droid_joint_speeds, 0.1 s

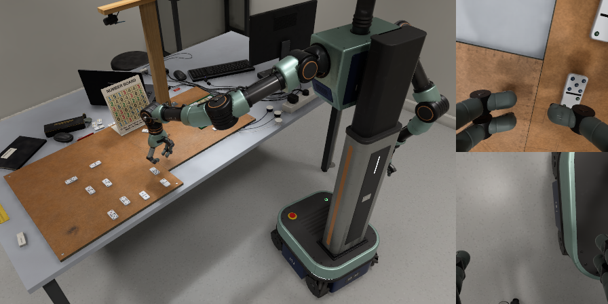R joints -46 10 78 14 -31 -89, 2 -309 447, 0 0 -100, 9 100 0, 126, tips 0 -75 146, 12 74 147, -12 74 147. L joints -7 73 60 80 -75 -97, 338 720 789, 0 -1 -100, -39 92 -1, 28, tips 0 23 130, 12 -22 131, -12 -22 131. Torso joints 656. Base. Camera -836 1007 1793, 68 -35 -64, -48 -88 -3

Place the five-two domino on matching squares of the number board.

[0.00, 0.00, 0.00, 0.01, 0.00, -0.01, 0.00, 0.000, 0.000, 0.000, 0.000, 0.000, 0.000, 0.000, 0.000, 0.000, 0.46, -0.15, -0.64, -0.27, -0.14, -0.99, 0.78, 0.000, 0.000, 0.000, 0.000, 0.000, 0.000, 0.000, 0.000, 0.000, 0.000, 0.000, 0.000, 0.00]
